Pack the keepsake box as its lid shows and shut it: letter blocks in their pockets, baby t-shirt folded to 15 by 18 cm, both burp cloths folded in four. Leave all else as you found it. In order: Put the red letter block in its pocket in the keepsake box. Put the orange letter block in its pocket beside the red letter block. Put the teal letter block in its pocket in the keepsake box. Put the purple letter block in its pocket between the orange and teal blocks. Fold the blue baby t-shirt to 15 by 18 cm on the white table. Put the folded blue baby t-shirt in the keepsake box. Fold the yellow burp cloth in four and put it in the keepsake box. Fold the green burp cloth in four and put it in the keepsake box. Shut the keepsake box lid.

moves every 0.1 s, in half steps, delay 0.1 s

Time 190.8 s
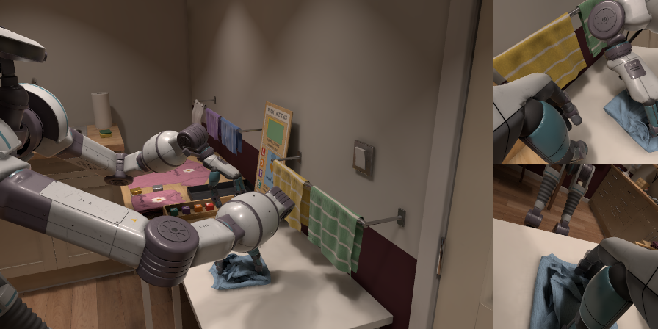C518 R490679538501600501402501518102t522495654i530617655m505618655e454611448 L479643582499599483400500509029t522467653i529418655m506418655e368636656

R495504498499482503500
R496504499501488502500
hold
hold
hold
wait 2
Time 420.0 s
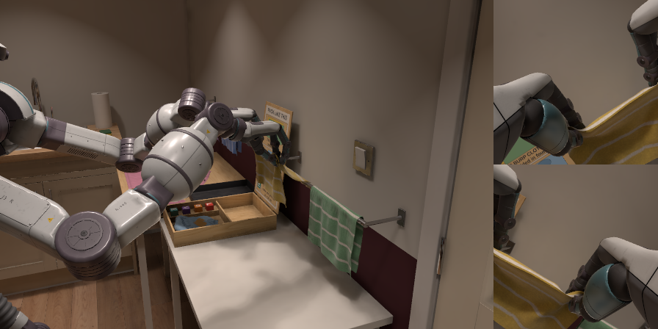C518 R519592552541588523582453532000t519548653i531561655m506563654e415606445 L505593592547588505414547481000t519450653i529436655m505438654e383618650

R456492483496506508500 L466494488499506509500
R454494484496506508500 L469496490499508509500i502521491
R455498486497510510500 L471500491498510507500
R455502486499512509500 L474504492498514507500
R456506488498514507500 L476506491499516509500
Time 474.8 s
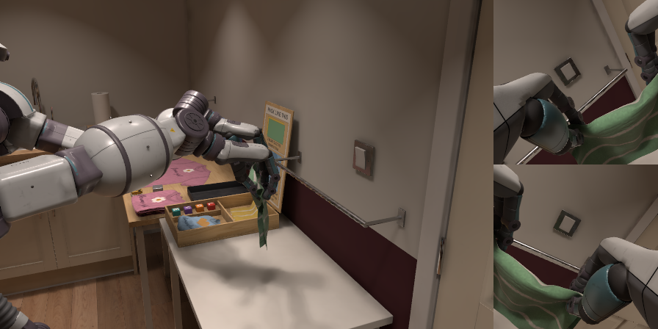C518 R506596496533594512593466513000t521544653i530562655m505561655e391561395 L503597538534594492406534505000t521450653i533435654m504437655e399618618

R456516526500512506500 L478516527500516506500
R455518528500510506500 L478520527500514506500
R457518530502510506500 L478518529499514504500
R460520531503510503500 L480520528501516502500
R460522531503512503500 L483520529501516502500
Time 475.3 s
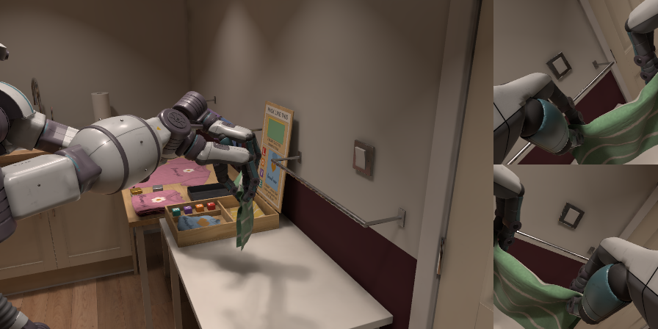C518 R495600503529595510595470503000t522544653i530562655m505561655e392562396 L497601545528595488406530518000t521450653i533435654m504437655e394621627

R462522530503512503500e513502512 L482522527501514502500
R462524532503510501500e517500517 L483522529501514502500
R462524532503510501500 L483524529501514502500
R462526532503510503500 L485526529501516504500
R462522532503510503500 L484522527501516502500
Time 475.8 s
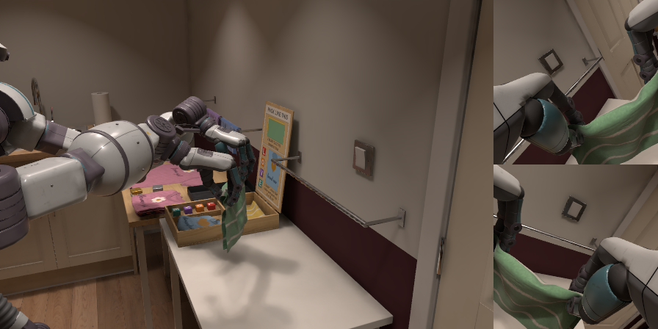C518 R484606511529595510596471493000t522544653i530562655m505561655e396564400 L492607552525596485409529531000t521450653i533435654m504437655e387625636

R462524532503512503500 L484524527501514502500
R462526532503512501500 L484528527501514502500e474504534
R462528532503512501500 L486528526501514502500
R464528531501512502500 L485528524501514502500
R466530529501512502500 L484530522501516502500
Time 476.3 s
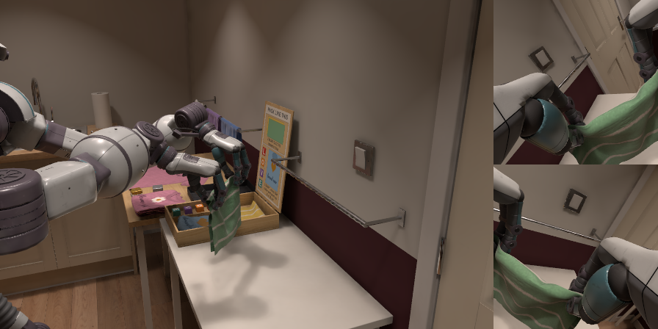C518 R475612519529595511595473483000t522544653i530562655m505561655e401567406 L488613558523596483414528542000t521450653i533435654m504437655e381626645

R466532529502512499500e524512534 L487530524500516500500
R466534529502514499500 L486532522500514500500
R466532529500514500500 L486534520500512500500
R467536528501514502500e528510543 L486536520499514503500
R469536528503512501500e526504544 L488534519499514503500
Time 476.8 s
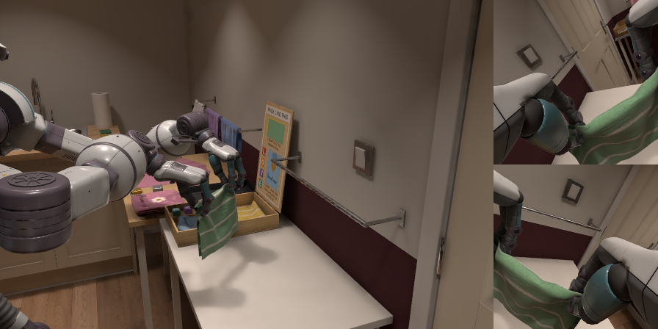C518 R465621527531595508592473470000t522544653i530562655m505561655e407572415 L483623564520596481420527554000t521450653i533436654m504437655e374629651

R472528524502510499500 L489530517500512500500
R475526519500510500500 L489528512500510500500
R480518515500508500500 L493518509500508500500
R487514511500506500500 L494512508500506500500
R494508506 L498508505
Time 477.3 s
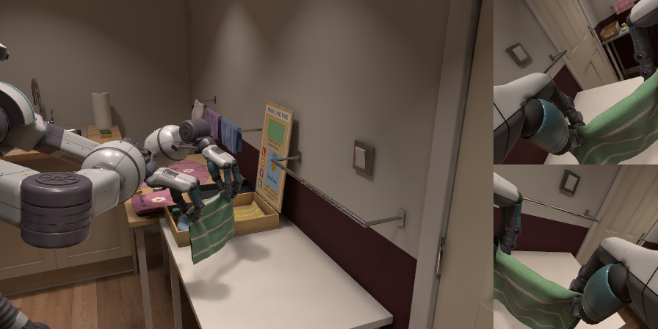C518 R459628533532595507589473462000t522544653i530562655m505561655e413575423 L481629568517596479426527561000t521450653i533436654m504437655e369631655

hold
R500500500
hold
hold
hold
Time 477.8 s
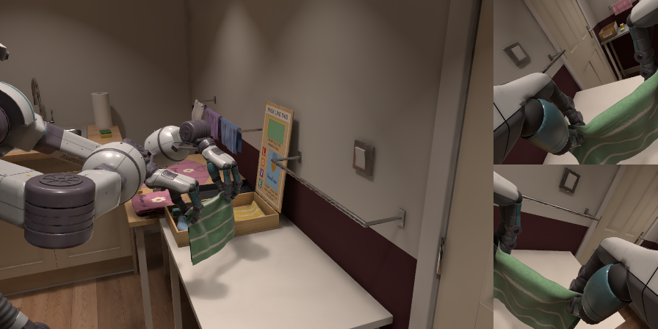C518 R459629533531595507588473461000t522544653i530562655m505561655e413576425 L481630568517596478426527562000t521450653i533436654m504437655e368632655

hold
hold
hold
hold
hold
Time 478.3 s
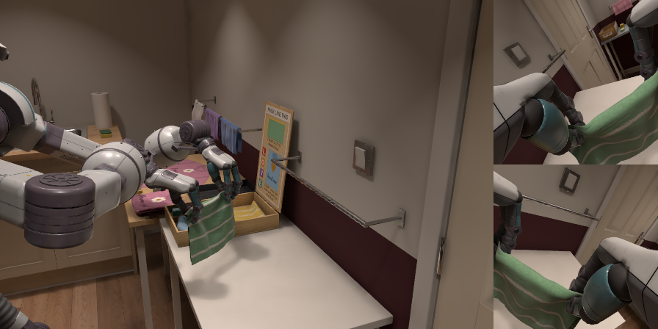C518 R459629533531595507588473461000t522544653i530562655m505561655e413576425 L481630568517596478426527562000t521450653i533436654m504437655e368632655

hold
hold
R502512499 L500512500501500502500
R501524497501500502500 L501524497
R503538497501500504500e498514501 L505540496501500504500
R507544495501502504500e498514501 L507546495503500503500
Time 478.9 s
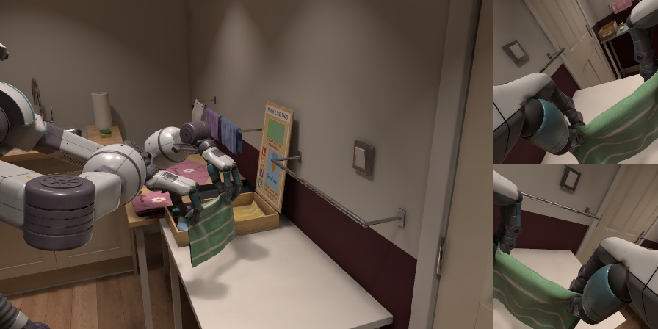C518 R459631533531595507588474461000t522544653i530562655m505561655e413578425 L480632568516596479426526562000t521450653i533436654m504437655e368632655

R509550495499502504500e497520499 L509550495503500503500
R513550494501500504500e494522496 L513548494503500503500
R517546488502500506500e492518488 L518548490503500503500
R524542483504500505500e488516485 L524542483503500503500
R529536479504500505500e488512483 L529536479503500503500
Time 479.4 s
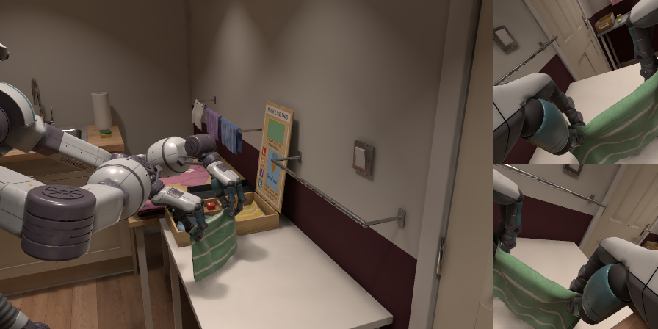C518 R461644531527596507589478461000t522544653i530562655m505561655e412582424 L483645567513597481425522563000t521450653i533436654m504437655e368636652

R532534476501500504500e490508484 L533532478503500503500
R536528477499500504500 L536528477501500504500
R538526476499500504500 L538524476501500504500
R538522476502500506500 L538524474503500503500
R538524474502502506500 L538526474503500503500
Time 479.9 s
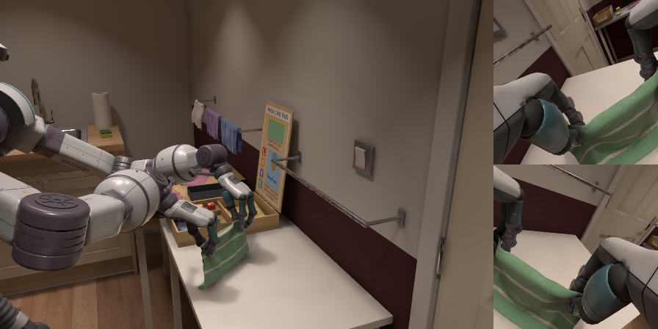C518 R470652526523597508590482460000t522544653i530562655m505561655e410584420 L492653561509598483425518563000t521450653i533436654m504437655e375636643

R538524474501502504500e495500491 L538522476503498503500
R538526476499500504500 L538524474504498505500
R538524476500500506500 L538526476504500505500
R538526476500500506500 L538526476503500503500
R538526474502500506500 L538526476503500503500
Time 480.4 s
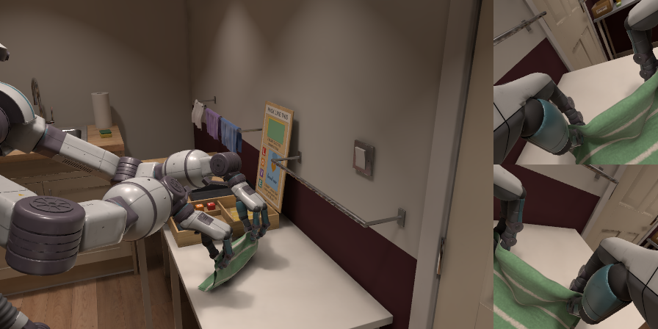C518 R480659519517598508591488460000t522544653i530563655m505561655e408585418 L502660554505599486424513564000t521450653i533436654m504437655e384633632

R536526475502500506500 L536524475506500504500
R536526477502500506500e501498502 L536526475506500504500
R536528477500502506500e501500504 L536528475504500505500
R536528477500502506500e502506506 L537530479503500503500
R534530477500500506500e502508506 L535532479503500503500
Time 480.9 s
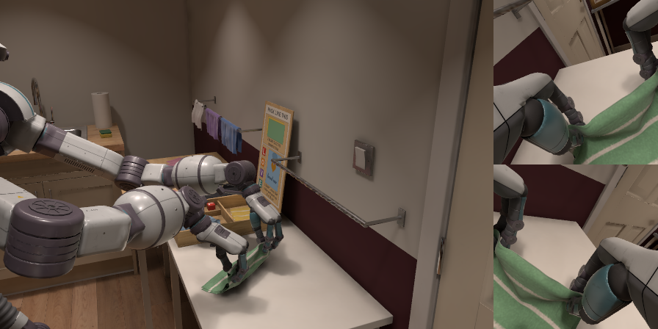C518 R490666513511599509591493459000t522544653i530563655m505561655e408586418 L512667548500599489424507564000t521450653i533436654m504437655e392628620

R533532478499500504500 L534532477503498503500
R535528479499500503500 L534528477503498503500
R529528481499500503500 L529526479503500501500
R526522483 L526522483
R519516487498500501500 L519516489
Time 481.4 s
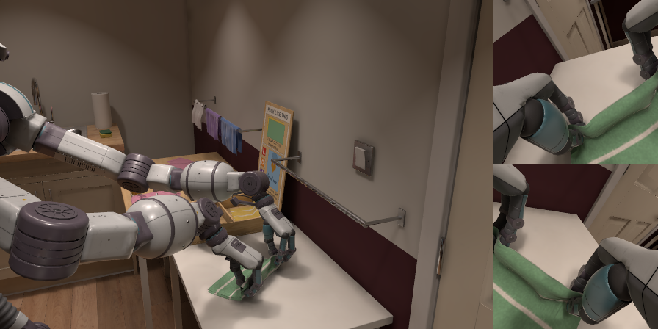C518 R499674507506599508591498459000t522544653i530563655m505561655e409589420 L520675542496600491423503564000t521450653i533435654m504437655e399623606

R514510491 L514508491
L507506495
R502502499
hold
hold
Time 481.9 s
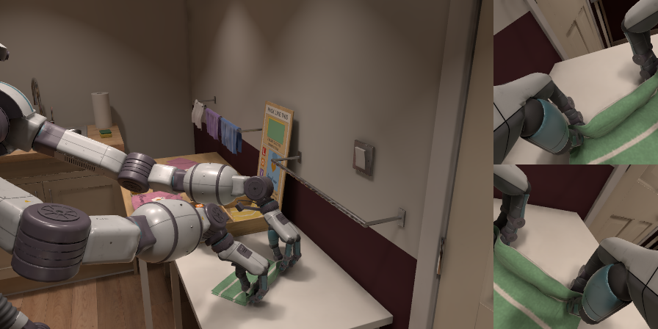C518 R502677505506600507591498459000t522544653i530563655m505561655e409590421 L524678540497600491423503564000t521450653i533436654m504437655e401620601

R503500497t503529489 L504500499t504472488i496516493m502511494
R509500495t502519493i500490496m501499497 L509500495t503483493i497508496m502503497
R514500491497500497500t500500498i500509500m500516501 L514500491497500497500t502504499i498491500m501489499
R516500490495500491500t500487500i500522500m500521500 L516500490495500493500t501519501i499481501m501480500
R518500490494500489500t499483501i499522500m500517500e503496503 L518500490495500491500t501522501i498483500m501482500
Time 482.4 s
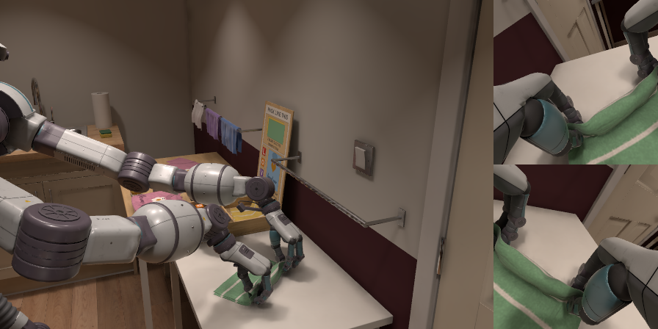C518 R503677504507600506591496459000t522546653i530564655m506566655e409590421 L525678539498600491423504564000t520450652i531433654m505434655e402619599

R518498490495500491500i500517499m500513499 L517498488494500489500i499486500m501486500
R517498488495500491500t500494500i500506499 L517496488494500489500t500507500
R515500488495500491500i500501500m500504500 L516498490495500491500t500501500i500498500m500497500
R518498490495500491500 L518498490495500491500
R518496490495500491500 L518498490495500491500
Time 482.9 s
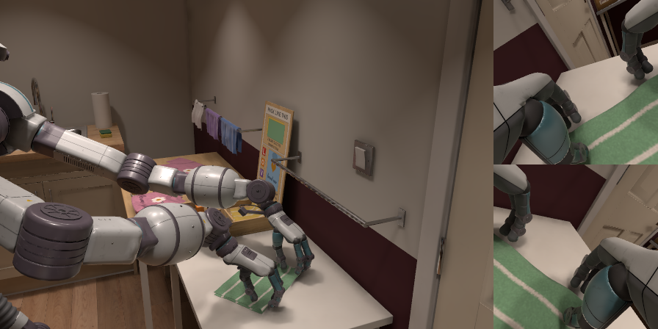C518 R508677501515599501591487460036t521530653i530587654m506586654e409590422 L530677536506599486424514564037t521471654i530413654m506413654e402620596

R516494490495500491500 L515494488495500491500
R516492490495500493500 L516492490495500493500
R514488491495500493500 L514488491495500493500
R512486492495500493500 L512484492495500493500
R508486493495500493500 L509486495495500493500
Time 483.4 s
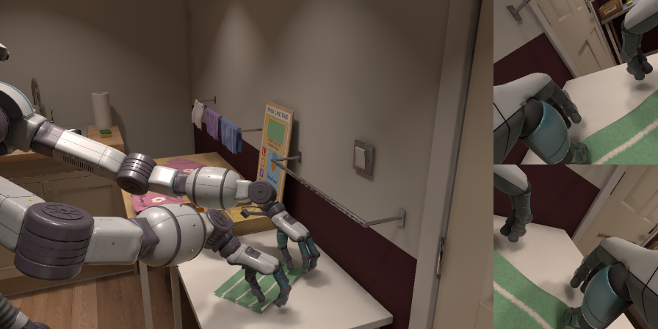C518 R513674498523597497589478461036t521530653i530586655m506587654e410590422 L535675533513597481426523563036t521470654i530414654m506413654e403619593

R507486495496500495500 L507488495498500494500
R505490496497500497500 L506490498499500496500
R504492499e503492503 L503492497497500497500
R502496499499500498500e503492503
L500500500
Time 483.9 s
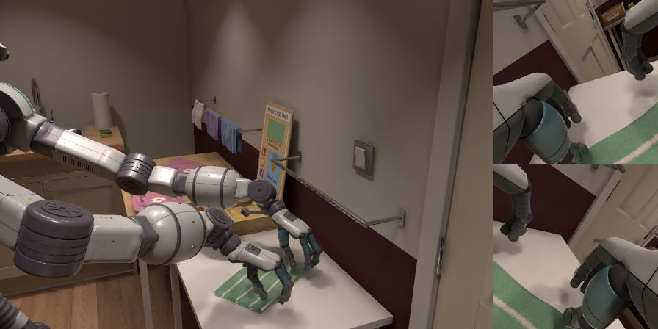C518 R515671497526596494588474461036t521530653i530586655m506587654e410589422 L537672532517596478427527562036t521470654i530414654m506413654e403619593

hold
hold
R494482502 L495480504
R490462508 L488462508500498500500
R488450513500496500500 L476450515501494502500
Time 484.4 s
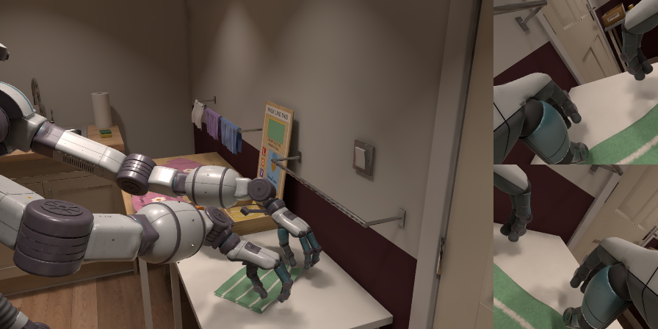C518 R514670497526596494588474461036t521530653i530586655m506587654e410588422 L536671532517596478427527562036t521470654i530414654m506413654e402619594

R488452515501488504500e494472483 L462454518501488504500e477528567
R494462508502478506500e488470472 L458464519501478504500
R501474504505470507500e484474467 L459476516500470506500
R503488503505466507500e483480468 L458488513501468508500
R506488504505464507500e484480472 L457488515501466508500
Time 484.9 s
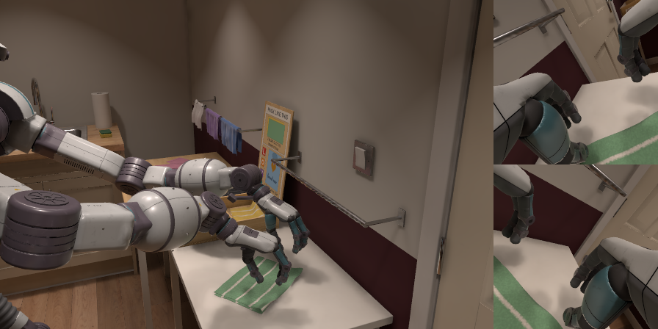C518 R512659500523597500595477477036t521530653i530586655m506587654e408582417 L526660537517597482415524548036t521470654i530414654m506413654e396627609

R507488508507464508500e486482477 L455488518501466508500
R508490510507464508500e490482484 L453490518501466508500
R508494512505464507500 L458492514501468508500
R511496513504464505500 L463498509501470508500
R513498512504466505500 L470500506498470507500
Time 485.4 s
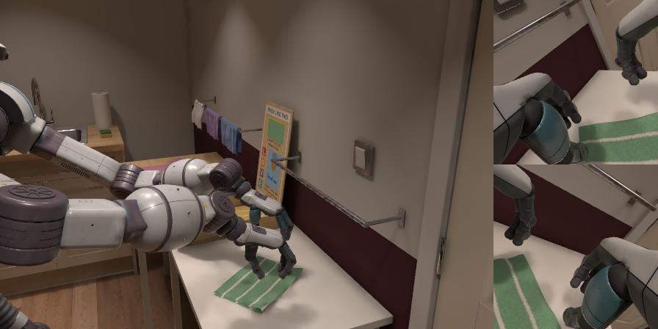C518 R514657503515598509598484508036t521530653i530586655m506587654e405577412 L514658542515598488404517520036t521470654i530414654m506413654e389635616

R511500513502466506500 L472502504498470505500
R512502517502464506500 L472502504498470505500
R513498519502464506500e519476523 L470502504498472507500
R513500519502466506500e519480525 L472502504498472507500
R513502519502466506500 L473506503499470504500e494512487
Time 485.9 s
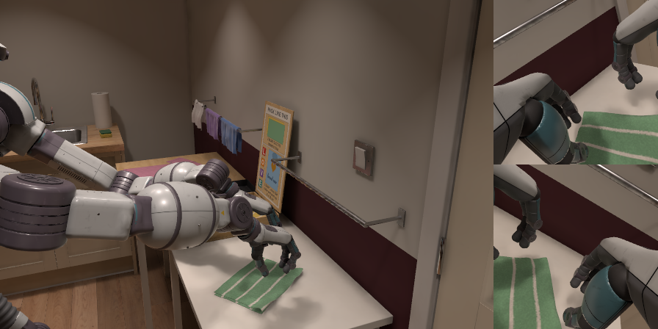C518 R516657507507599513592488536036t521530653i530586655m506587654e408572415 L507658543514598489401513495036t521470654i530414654m506413654e384641613

R513506519500464506500 L473508501499470504500
R512504517501464504500 L474504498498472505500
R509508520501464504500 L475510496498472507500
R509510520501464504500 L475512494499470504500
R510510524501464502500 L476512491499470503500
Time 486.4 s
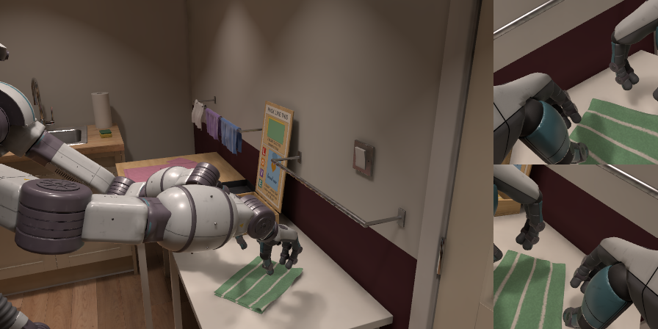C518 R519658512498599514577492564036t521530653i530586655m506587654e412578422 L500659544513599490405509469036t521470654i530414654m506413654e382646609

R509514525501464502500 L476514491499470503500
R507514525499464503500e522530556 L477516489499470503500
R506516523499466503500e523524560 L479518488499472503500
R505514521501470502500e520522557 L483516487501474502500
R503512516501474502500e516520552 L488514489501478502500
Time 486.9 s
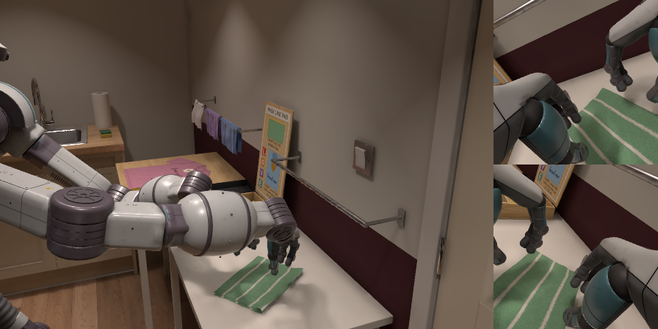C518 R520662519491599513550494586036t521530653i530586655m506587654e417588435 L493663541514599492419507442036t521470654i530414654m506413654e380650601

R502510512500480500500e513512544 L490510489500484500500
R501508510500486500500 L492508494500488500500
R500502506500492500500 L495504498
hold
hold
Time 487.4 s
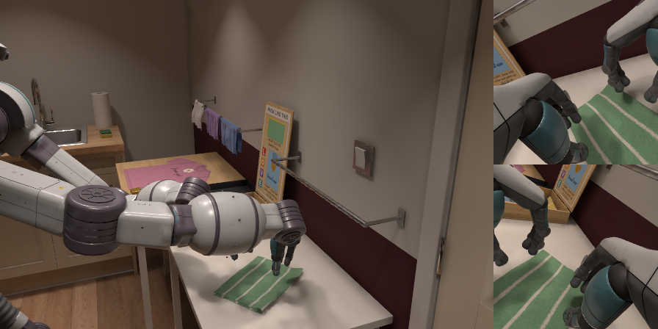C518 R521664521488599512537493593036t521530653i530586655m506587654e420591446 L491665540515599493426507433036t521470654i530414654m506413654e379651595

hold
R499520498498500501500 L504520492499498503500
R496540499496500501500 L508540487497496503500
R494552500 L511552483495496504500e499506484
R497548499498500501500 L512548487496496501500
R499548496 L508546493
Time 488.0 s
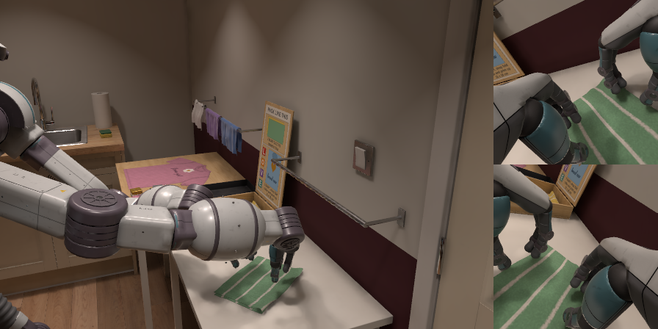C518 R520671521488599510537495593036t521530653i530586655m506587654e420594447 L493672537513599492427504431036t521470654i530414654m506413654e379652592

R497546499 L502546495498498501500
R497532499 L499530498
hold
hold
hold
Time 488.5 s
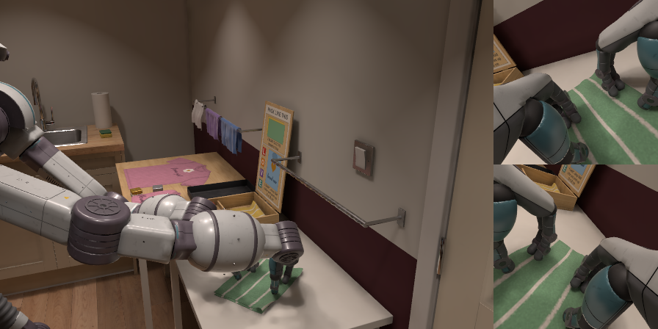C518 R520679521488599510537495593036t521529653i530586655m506587654e419599450 L494680536512599491428502430036t521470654i530414654m506413654e377653590

hold
L501502502
R500504500 L502504499
Rm500499500 L502506499
R498506501 L502508499
Rt500501501
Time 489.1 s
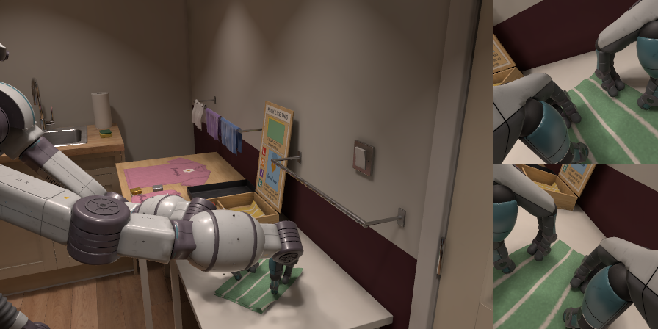C518 R520679521488599510537496593036t521529653i530586655m506586654e419599451 L494681536513599491428503430036t521470654i530414654m506414654e377653590

R500506500
hold
L500508500
hold
Lt500500499m500500501
Rt501499500
Rt501499499
hold
Lt500501500
Rm500501500 Lt500497500i500502500m500501500
Lt501493499i500504499
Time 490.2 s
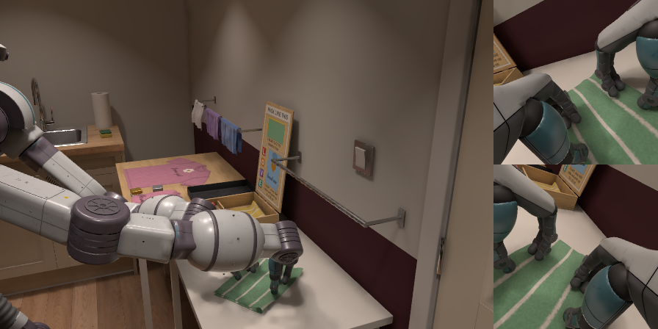C518 R519679521488599509537496593036t521530653i530586655m506586654e419599450 L494681536513599491428503430036t521470653i530414654m506414654e377654590

Lt501492499i500505499m500502500
Rt501498501i500499500 Lt500495499m500502500
Rt500502501i500496500m500497501 Lt501490498i500506499m500505499
Rt500504501i500495500m500496501 Lt501482495i500512497m500508498
Rt500505500i500494500m500495500 Lt502480494i500514496m500509498
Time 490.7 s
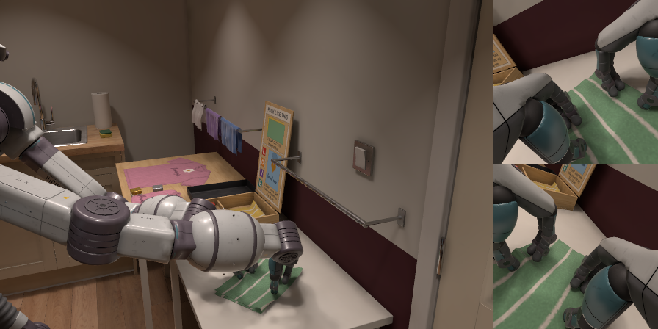C518 R519679521488599509537496593035t521530653i530585655m506586654e419599450 L494681536513599491428503430023t522462651i530420653m506417653e377654590

Rt500506500i500494500m500494500 L502506499t501484495i500511497m500507499
Rt500506500i500494500m500494500 L502506499i500507498m500506499
Ri500494500m500494500 L500506500t501491497i500508498
Rt500505500i500494500m500494500 L500508500t501489496i499510497m500504500
Rt500506500i500494500m500494500 L500508500500500500500i499511497m500504500
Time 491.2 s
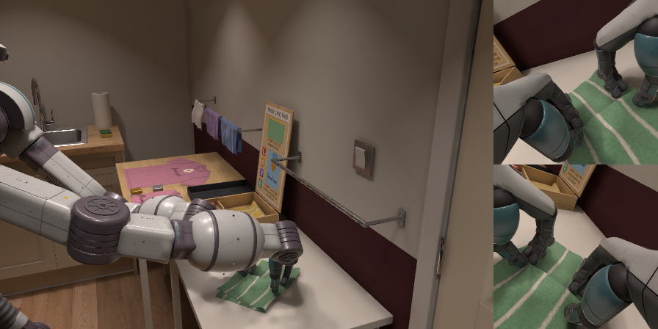C518 R519679521488599510537496593019t522537654i530575655m506577655e419599450 L494681536513599491428503430000t523447648i530429652m506427651e377654590

R502508499t500506500i500494500m500494500 Lt501488496i499512496m500505500
Rt500506500i500494500m500494500 Lt501487496
Rt499507499i500493499m500494499 Lt501486495i500513495m500505499
Rt499507499i500493499m500494499 Lt501485494i500514495m500505499
Rt499507499i500493499m499500500
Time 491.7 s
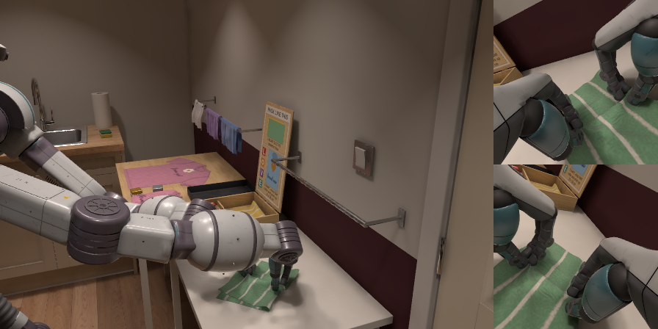C518 R519679522488599510537495593004t522544654i530567655m506570655e419600451 L494681536513599491428503430000t523447649i529429653m506429652e377654590

Rt500507498i500495498m500498499 L501510502t501485494m500505499
Rt501518494i499487495m500494498
Rt502528489i499481492m501490496 Li500515495m500505499
Rt503530488i499479491m501490496 Lm500505499
Lt501484494m500505499
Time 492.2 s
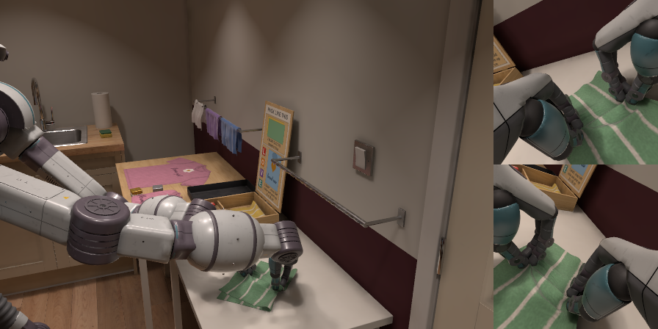C518 R519679521488599510537495593000t522547654i530565655m506565654e419600451 L494681536513599491428503430000t523447649i529429653m506430652e377654590

L500508500t501483493i500515494
Ri500479491 Lt501482493m500506498
L501510502
hold
Li498516494
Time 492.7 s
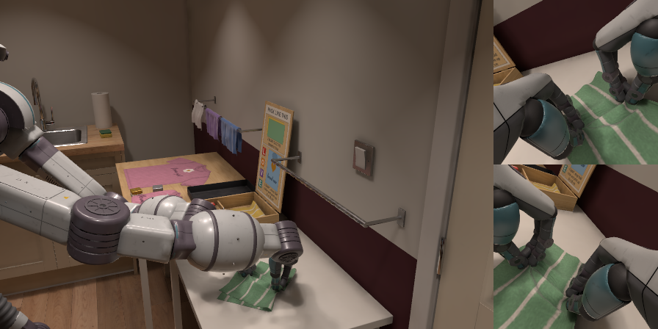C518 R519679521488599510537495593000t523547654i532564655m507564653e419599451 L494681536513599491428503430000t524448650i531430654m506432652e377654590

Rm500493496
hold
R501506497 Lt501481492
R501508497 L498508501i500516493
R501508497t502529488 Lm501505499
Li500517493
Rm500493497 L501510502
Lm500506498
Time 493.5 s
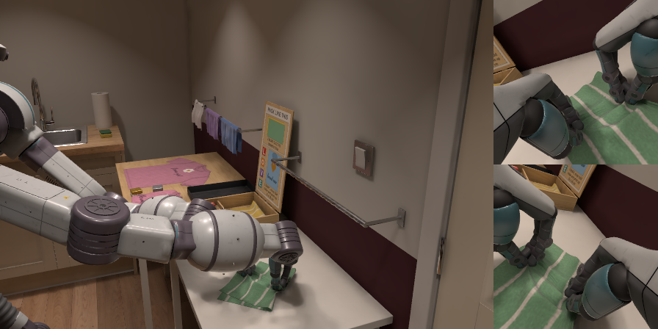C518 R519679521488599510537495593000t523548654i533563655m507564653e419600451 L494681536513599491428503430000t521447650i530431654m506432652e377654590

hold
Rt502529488
hold
L499508503
hold
hold
L501510502
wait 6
Lt504482493
hold
hold
Li499516493
Lt504482493
hold
Li499517493m501507498
hold
Lt503489496i500511495m501502499
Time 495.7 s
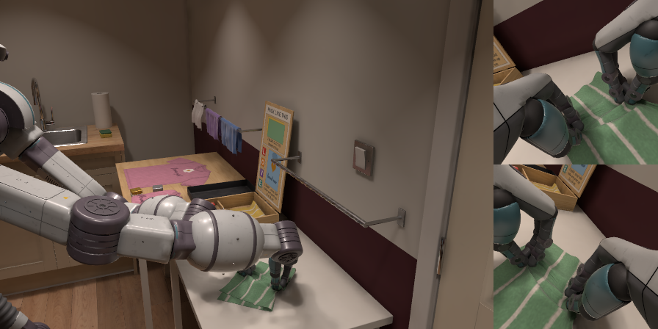C518 R519679521488599510537495593000t523548654i533563655m506564653e419600450 L494681536513599491428503430000t520446650i530431654m506432653e377654590

Lt502507501i500497499m500492501
Lt501522503i500485500m500485501
Lt501526503i499483501m500484502
Lt500521502i500486501m500481503
Lt499517501m500484502
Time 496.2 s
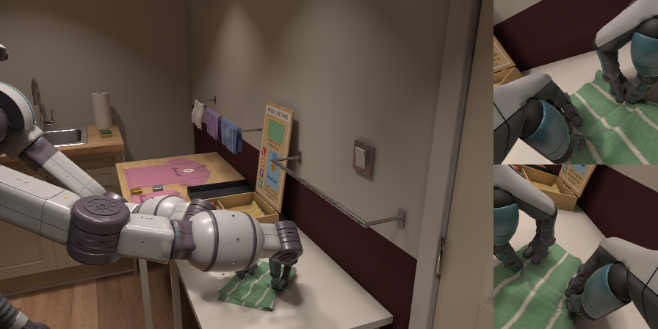C518 R519679521488599510537495593000t523548653i533563655m506564653e419600450 L494681536513599491428503430019t522460652i530419654m506423652e377654590

Lt499513501i500499500m500487502
Lt499511501m499489503
Lt499510501
Lt499508501m499491502
L500510500t500498500i500503499m500497501
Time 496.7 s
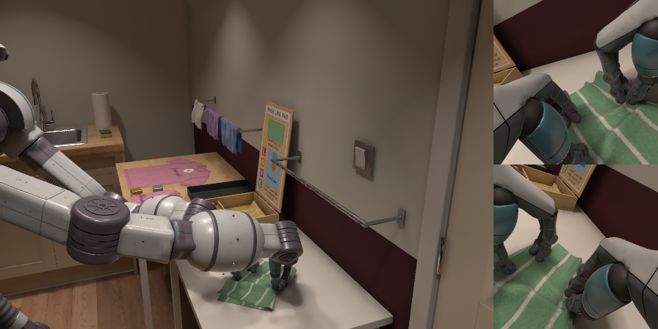C518 R519679521488599510537495593000t523548653i533563655m506564653e419600450 L494681536513599491428503430038t521471652i530413655m506412653e377654590

L501508502t501492500i500506499m500500501
L501508502t501487498i500509498m500503500
L501508502t501488498
Lt500494499m500503500
Lt500501501i500500501
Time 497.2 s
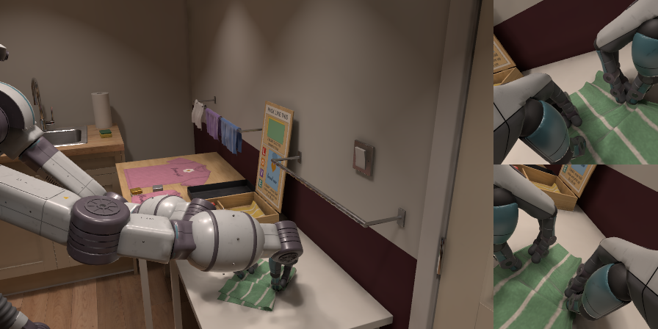C518 R519679521488599510537495593000t523548653i533563655m506564653e419600450 L494681536513599491428503430020t523458651i530422653m506414653e377654590

Lt499504501i500498501m500501501
Lt499505501
hold
Lt500503501
Lt500503501i500499501
hold
Lt500503501
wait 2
Rt502526489i496483492m500495497 Lt499503501i500499500m500499501
Rt500509495i497498498m500507500 Lt499508501i500494500m500496501
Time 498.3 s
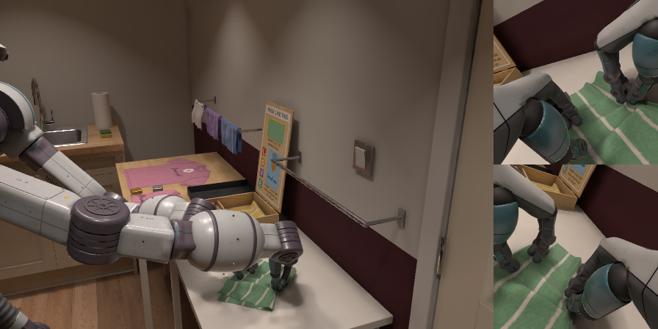C518 R519679521488599510537495593000t523548653i533563655m506564653e419600450 L494681536513599491428503430026t522463653i530420655m506415654e377654590

Rt499485500i498521502m500517501 Lt499514501i500488500m500491501
Rt499474501i498525500m500522501 Lt499516500i500486500m500489501
Rt500471501i498525500m500519501 Lt499516500m500489501
Rt499479500i498517498m500523501 Lt500514500m499489501
Rt499487499i499508499m500517500 Lt500513500m499491501
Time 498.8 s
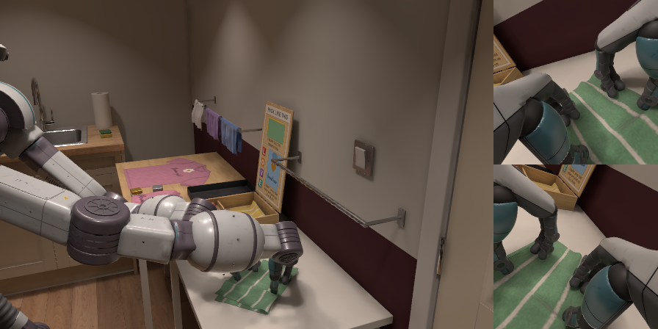C518 R519679521488599510537495593041t522526653i530589655m506587654e419600450 L494681536513599491428503430048t521474652i530405655m506407654e377654590

Rt500491500i500503500m500512500 Lt501513501
Rt500494500 Lt501512501m500493502
Rt500498500i500501500m500503500
Rt500508500i500497500m500499501
Rt501517499i500493499m500495500 L500506500t501509501
Rt502525497i500487498m500492500 Lm499493502
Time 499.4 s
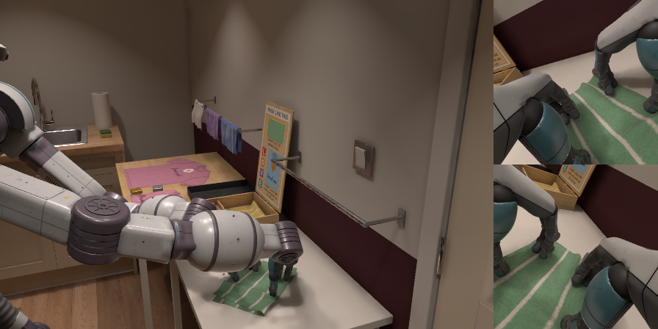C518 R519679521488599509537496593058t521519653i530594655m506602654e419600451 L494681536513599491428503430056t521480653i530404655m506405654e377654590

R502502499t502523495i500487497m500491498 L500506500
Rt501511498i500492499m500493500 Lt500501500i500501500m500498501
Rt499500501i500499501 L500504500t500494500i500504500m500501500
R500502500t499494503i500502502 Lt501489499i500506499m500503499
Rt499493502i500503501 Lt501489499i500506499m500504499
